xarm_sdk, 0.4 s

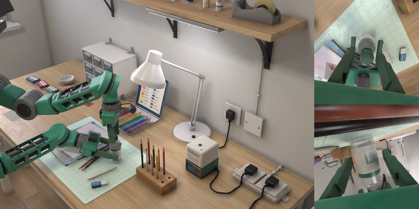R 539 74 48, 95 -8 -31, 9 100 1, 70. L 530 76 115, 0 0 -100, -21 -98 0, 50. Base. Camera 693 -1123 956, 1 86 -50, 100 -3 -3
right.set_servo_cartesian([539.4, 74.1, 47.6, 179.0, 71.6, 174.0])
right.set_gripper_position(572)
left.set_servo_cartesian([529.6, 75.9, 114.9, 179.8, 0.0, -11.9])
left.set_gripper_position(406)
base.move(0.0, 0.0, 0.0)

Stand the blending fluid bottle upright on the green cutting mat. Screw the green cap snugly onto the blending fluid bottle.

right.set_servo_cartesian([525.7, 75.5, 52.8, 178.9, 71.7, 173.9])
left.set_servo_cartesian([521.1, 74.2, 126.4, 179.9, 0.0, -11.8])
base.move(0.1, 0.0, 0.0)
